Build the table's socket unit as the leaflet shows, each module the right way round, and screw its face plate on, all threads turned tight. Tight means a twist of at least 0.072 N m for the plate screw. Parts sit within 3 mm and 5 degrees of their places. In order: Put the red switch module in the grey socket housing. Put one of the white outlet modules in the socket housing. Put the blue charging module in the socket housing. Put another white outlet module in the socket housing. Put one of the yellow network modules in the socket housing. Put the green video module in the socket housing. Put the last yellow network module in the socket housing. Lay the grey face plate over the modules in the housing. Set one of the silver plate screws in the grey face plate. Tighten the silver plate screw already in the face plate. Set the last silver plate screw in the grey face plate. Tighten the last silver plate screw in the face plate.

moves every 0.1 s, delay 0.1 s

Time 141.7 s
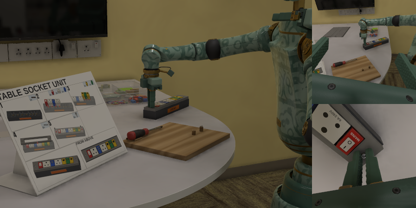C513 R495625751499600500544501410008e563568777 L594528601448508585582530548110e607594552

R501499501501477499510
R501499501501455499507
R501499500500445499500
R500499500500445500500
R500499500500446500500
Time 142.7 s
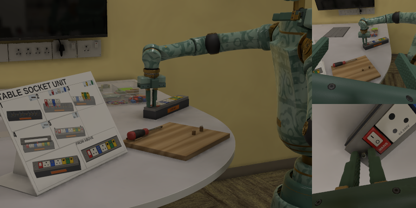C513 R495625751499600500588501547015e562562779 L594528601448508585582530548110e607594552

R500500500500446500500
R501500500500446500500
R500499500500446500500
R500499500500445500500
R500500500500445500500
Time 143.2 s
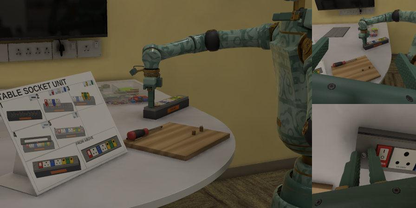C513 R495625751499600500510500600015e561558778 L594528601448508585582530548110e607594552

R501500500500446500500
R501499500500446500500
R500499500500446500500
R500499500500446499500
R500499500500446499500
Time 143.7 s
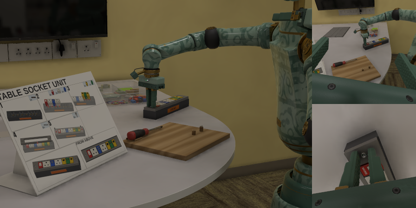C513 R495625751499600500422499562015e561555778 L594527601448508585582530548110e607594552

R500499500501446500500
R501500500500446500500
R501500500500446499500
R500500501500453499485
R500500500500489500500
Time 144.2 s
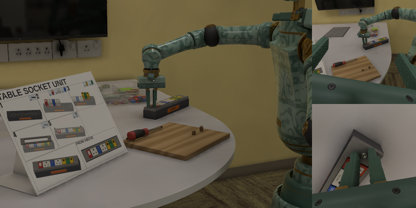C513 R495625751500600500405500470015e560553778 L594527601448508585582530548110e607594552

R501501500500529501500
R501501500500551501500
R501501500500555500500
R500501500499555500500
R500501500499555501500
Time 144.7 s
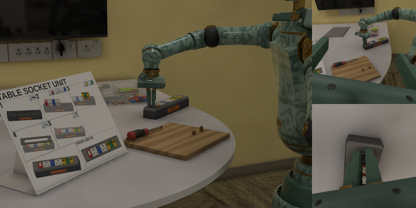C513 R495625751500600501404499528007e560554778 L594528601448508585582530548110e607594552

R500501500500555501500
R500501500500555500500
R500501500500555500500
R500501500500555501500
R500501500500555501500
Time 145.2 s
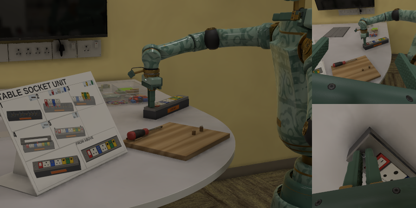C513 R495625751500600500472500596007e561556778 L594528601448508585582530548110e607594552

R500501501500554501500
R500501501500554501500
R500501501500555501500
R500501501500555500500
R500501501500555500500
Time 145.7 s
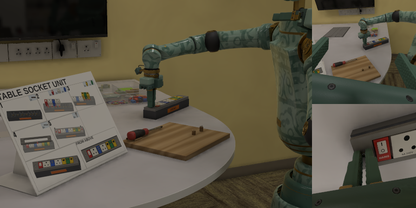C513 R495625751499600501565500576007e561559779 L594528601448508585582530548110e607594552

R500501501500554501500
R500501501500554501500
R501501501500554501500
R501501501500555500500
R501501501500555500500
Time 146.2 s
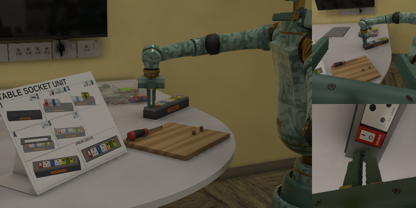C513 R495625751499600501599501488007e562562778 L594528601448508585582530548110e607594552

R501501501500555500500
R501501501500554501500e502512499
R501501501500551501500
R501501501500533500500
hold
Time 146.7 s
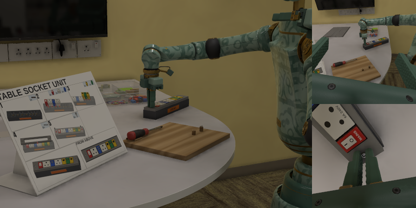C513 R495625751499600501549501413007e562567778 L594528601448508585582530548110e607594552

hold
hold
R501501501500519500500
R501501501500534500500
R501501501500526500500
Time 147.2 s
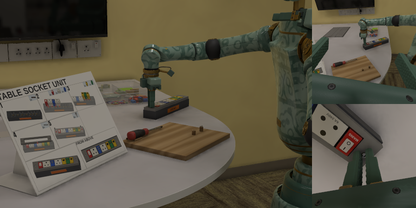C513 R495625751500600501529501404008e562568777 L594528601448508585582530548110e607594552

R501501501500510500500
hold
hold
R500500500
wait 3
R500500500500500500510
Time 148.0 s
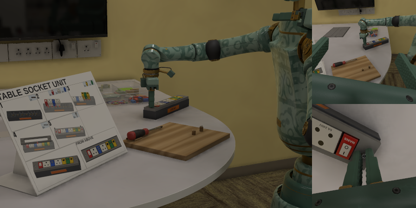C513 R495625751500600501514501401008e563569777 L594528601448508585582530548110e607594552

R500500500500500500505
R500500501
hold
hold
R501499500
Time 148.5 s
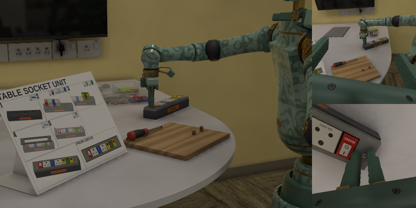C513 R495625751500600501514501401013e563569777 L594528601448508585582530548110e607594552

hold
hold
hold
R500492500
R501484499500500500507
R506479492500498501500
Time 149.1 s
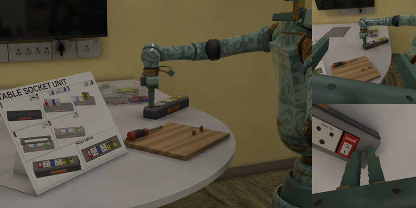C513 R495623751500600501514501401013e563568777 L594528601448508585582530548110e607594552

R512479485500494500500
R516486480500489500500
R517494478500484500500
R518500477500482499500
R518500477499481499500
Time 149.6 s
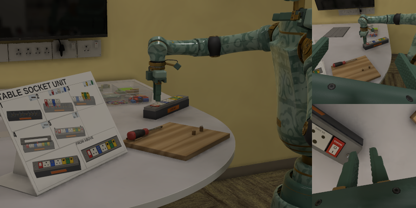C513 R502616742499600501532502405020e564565780 L594528601448508585582530548110e607594552

R518499477499481500500
R518499477500481500500
R517499477500481499500
R517499477499482499500
R518500477499482500500
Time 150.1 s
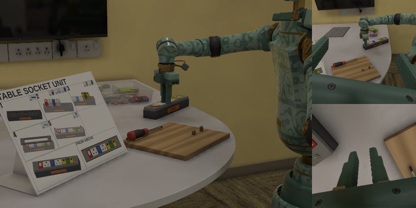C513 R511616730499600501562501422020e564565780 L594528601448508585582530548110e607594552

R518500477500481500500
R518499477500481499500
R517499476500482499500
R518500477499482500500
R518499477499481500500
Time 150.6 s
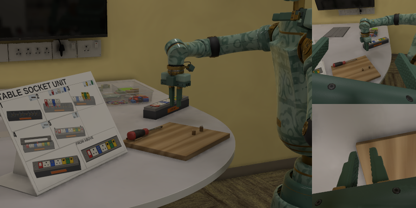C513 R520616717500600501585501447020e562565777 L594528601448508585582530548110e607594552

R518499477500481500500
R517499477500482500500
R517500477500482500500
R518499477500481499500
R518499477500481499500
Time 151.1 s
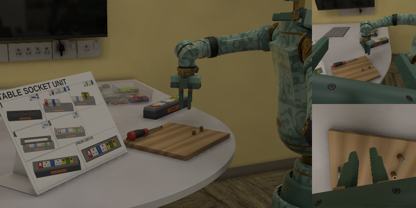C513 R529616705499600500598501478020e559565772 L594528601448508585582530548110e607594552

R518499477499482500500
R518500477499482500500
R518502477500483500500
R517508477500488500500
R517515479500493500500
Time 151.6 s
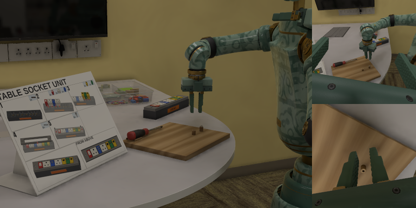C513 R539617693499600500599500511020e555564765 L594527601448508585582530548110e607594552

R512519486
R506517493
R502511498
hold
hold
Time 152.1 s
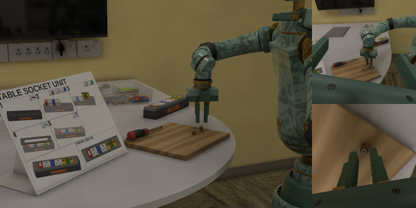C513 R543625688500600500599500514020e554570759 L594528601448508585582530548110e607594552

hold
R500501500500500500493
R500503500
R500505500
R501505500
R501505500
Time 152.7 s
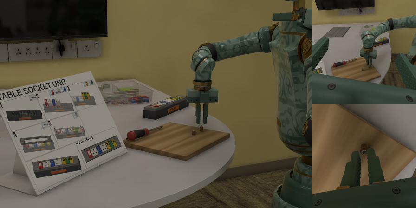C513 R542626688500600500599500514013e554570759 L594528601448508585582530548110e607594552

R500505500
R500506500
R501506500
R501505500
R500500500
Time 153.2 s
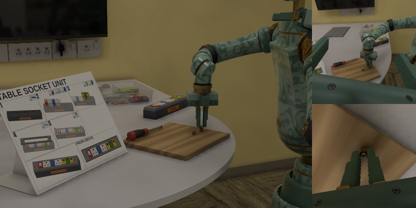C513 R543629688500600500599500514013e555572759 L594527601448508585582530548110e607594552

hold
hold
hold
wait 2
R501499501
R501499501500500500487
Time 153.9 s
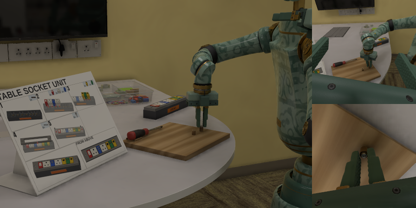C513 R542628688500600500599500514013e555572759 L594528601448508585582530548110e607594552

hold
hold
hold
hold
hold
R500492500
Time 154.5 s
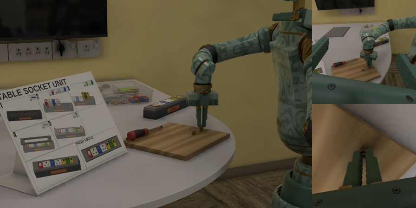C513 R543628688500600500599500514008e555572759 L594528601448508585582530548110e607594552

R500482501
R500472504
R499468510500499499500
R497478527500493499500
R496491545500486500500
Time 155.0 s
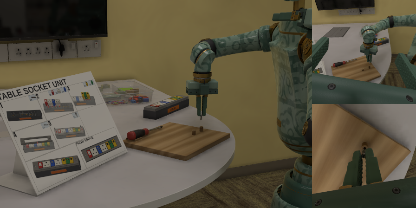C513 R542617691500600500599500516008e554566761 L594528601448508585582530548110e607594552

R495498555500482500500
R495499556500481500500
R495500556501481500500
R495500556501481500500
R495499556500481500500
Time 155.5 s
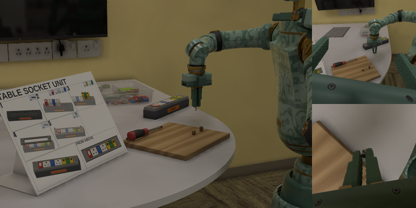C513 R540616719500600500588500547008e566559784 L594528601448508585582530548110e607594552

R494499556500481500500
R495500556501481500500
R495500556501481500500
R495500556501481500500
R495500556501481500500
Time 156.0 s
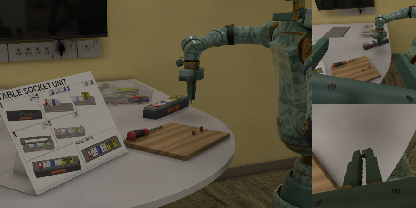C513 R537616749500600499567500575008e584554801 L594528601448508585582530548110e607594552

R495499556501481500500
R495499556501481500500
R495499555501481500500
R495500555500481500500
R495500556500481500500
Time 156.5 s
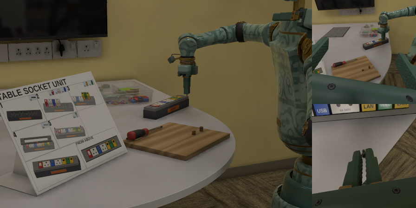C513 R534616778501600500537500593008e598552808 L594527601448508585582530548110e607594552

R495500555501481500500
R495500550501483500500
R496501543501486500500
R497505529501491500500
R499510515
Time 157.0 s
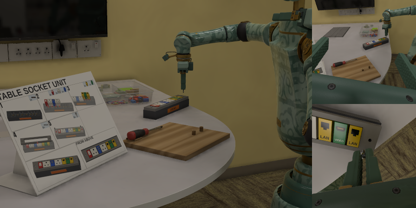C513 R532617804501600500509500600008e602551810 L594527601448508585582530548110e607594552

R500508505
R500503501
hold
hold
R499500499
R497501499
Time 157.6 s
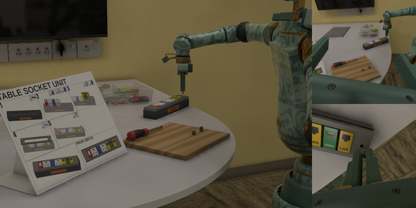C513 R531619806501600500507499600008e602552809 L594527601448508585582530548110e607594552

R496502499
R497503499
hold
R500503500
R501505500
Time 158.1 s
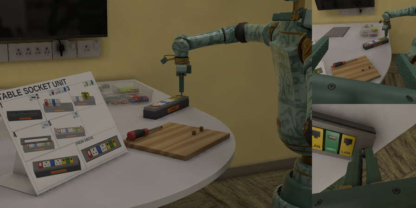C513 R530621806501600500507500600008e600552809 L594527601448508585582530548110e607594552

R501506500
R501505500e499498500
R500505500
R500505500
R500505500
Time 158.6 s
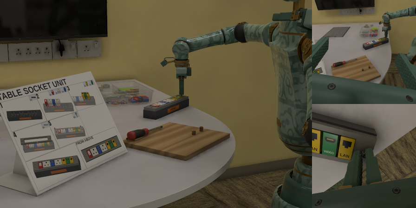C513 R530624806501600500507500600008e600552809 L594528601448508585582530548110e607594552

R500503500
R500499500
hold
hold
hold
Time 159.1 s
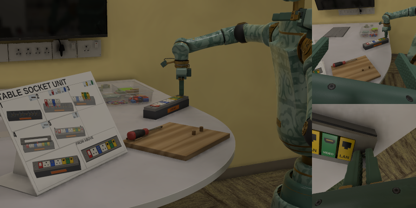C513 R530624806501600500507500600007e600552809 L594528601448508585582530548110e607594552

hold
hold
R500500500500523501500
R500500500501545501500
R501500500501555501500
R501500500501556500500
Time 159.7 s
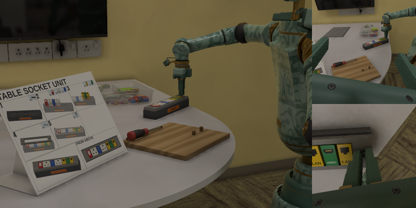C513 R530624806500600501547499588007e600553809 L594527601448508585582530548110e607593552

R501500500501556500500
R501500500501556500500
R501500500501556501500
R500500500500555501500
R500500500500555500500e500499500
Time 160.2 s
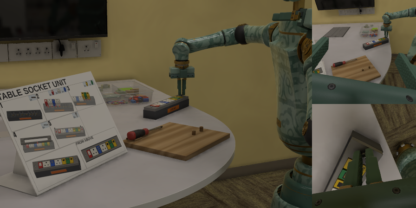C513 R530624806500600501600499506007e600554809 L594528601448508585582530548110e607594552

R500500499501556500500
R500500499501556500500
R500500499500556501500
R501500499500556501500
R501500500501552500500
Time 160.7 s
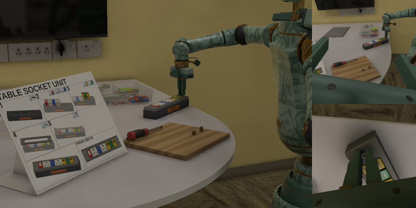C513 R530624806501600500557500418007e600555809 L594527601448508585582530548110e607593552

R500500500500533500500
R500500500500513500500
hold
hold
R500500500500478500510
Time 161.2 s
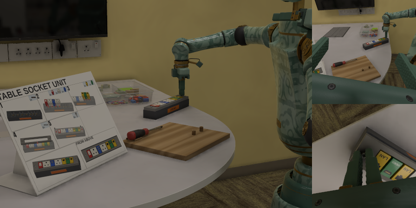C513 R530624806502600500521500402007e600555809 L594527601448508585582530548110e607593552

R500501500499456500507
R500502500499446500500
R500501500499446500500e501495500
R501499500499446500500
R501499500499446500500
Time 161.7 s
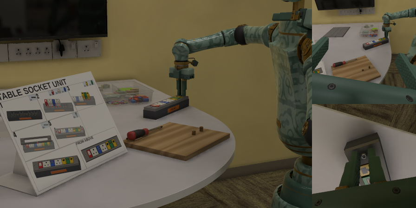C513 R530625806501600500585499447014e600555809 L594527601448508585582530548110e607593552

R501500500499446499500
R500500500499446500500
R500499500499446500500
R500499500499446500500
R500499500499446500500
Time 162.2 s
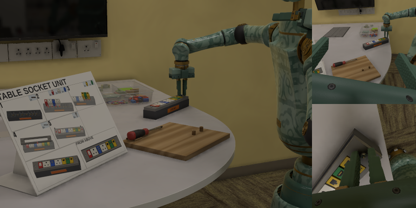C513 R530625806501600500591499541014e600554809 L594527601448508585582530548110e607594552

R500500500499446500500
R501500500500446500500
R501500500500446500500e499496500
R500499500499447500500
R500499500499447499500
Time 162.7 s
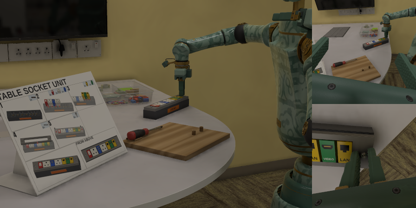C513 R530625806501600500516500599014e600553809 L594527601448508585582530548110e607593552

R501500500499446499500
R500500500499446500500
R500499500499446500500
R501499499499446499500
R500500499499446499500
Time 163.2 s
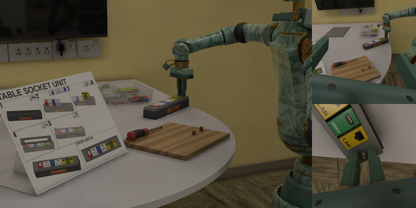C513 R530625806501600500427501568014e600552809 L594527601448508585582530548110e607594552

R500500500499446500500
R500499500499446500500
R501499500499446500500e499495500
R500500500499446499500
R500499500499453499486
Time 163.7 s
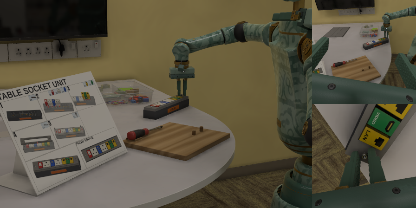C513 R530625806501600500403501476014e599552809 L594527601448508585582530548110e607593552

R501500500500490500500
R501500500501530500500
R500500500501550500500
R500500500501554501500
R500500500501554501500
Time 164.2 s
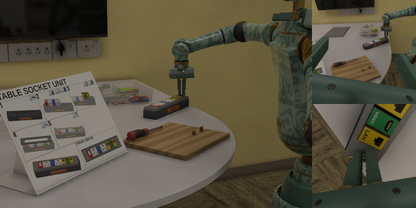C513 R530625806502600500400502497008e599551808 L594528601448508585582530548110e607594552

R501500500501554501500
R501500500501554501500
R501500500501554500500
R501499500501553500500
R501499500501553500500e500498500
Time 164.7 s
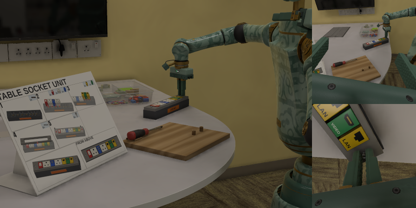C513 R530625806502600500443501582008e599553809 L594528601448508585582530548110e607594552

R501499500501554501500
R501499500501554501500
R501499500501553500500
R501499500501553500500
R501499499501554500500
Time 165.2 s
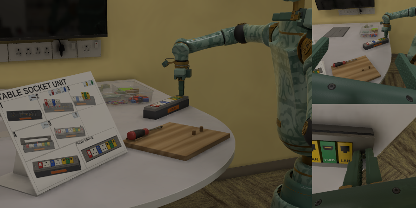C513 R530625806501600500535500593008e600553809 L594527601448508585582530548110e607593552

R501499499501554500500
R501499499501554500500
R501499499501554500500
R501499499501554500500
R501499499501553500500e499498500
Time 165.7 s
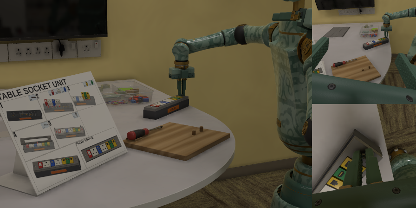C513 R530625806501600500598499522008e600554809 L594527601448508585582530548110e607593552

R501499499501553500500
R501499499501554500500
R501499499500554501500
R500499499501554501500
R500499499501553500500
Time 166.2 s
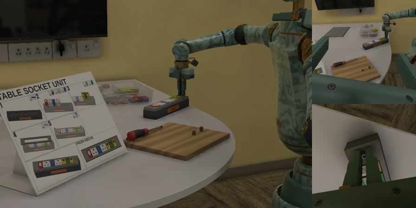C513 R530625806501600500572500431008e600555809 L594527601448508585582530548110e607593552

R500499499501550500500
R500499499500532501500
R500499500500512501500
hold
hold
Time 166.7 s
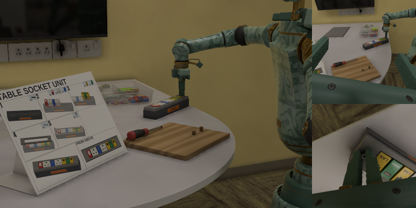C513 R530625806501600500523500403008e600556809 L594527601448508585582530548110e607593552

R500499500500478500510
R500499500499456500507
R500499499499447500500
R501500500499447499500e500495500
R501500500499447499500
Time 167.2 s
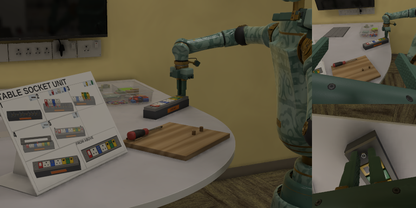C513 R530625806501600500574499433015e600555809 L594528601448508585582530548110e607593552

R500499500499446500500
R500499500499446500500
R500499500499447500500
R500500500499447500500
R501500500499446500500
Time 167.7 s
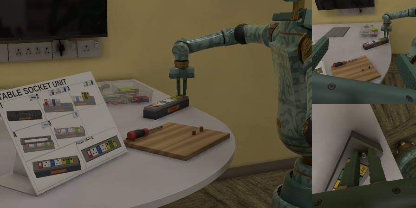C513 R530625806501600500597499523015e600554809 L594528601448508585582530548110e607593552

R501499500499446499500
R501499500499446499500
R500500500499447500500
R500500500499447500500e500496500
R500499500499446500500
